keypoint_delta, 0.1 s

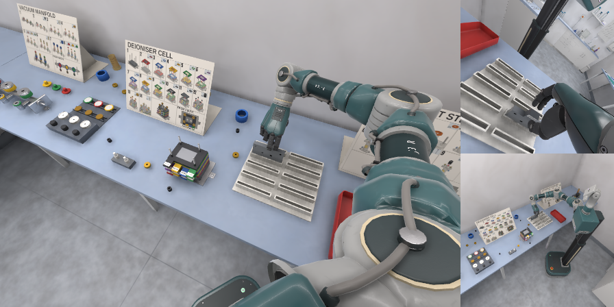R 156 589 456, 1 100 0, -41 0 -91, 29, tips 15 25 125, 24 69 125, 6 69 126, -10 40 66, -21 39 60. Base. Head -27 55. Camera 719, 0 82 57, 100 0 0

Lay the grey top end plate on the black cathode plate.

R501515499497500497501500505t500500500i500500500r500500499l499500499 B500500500
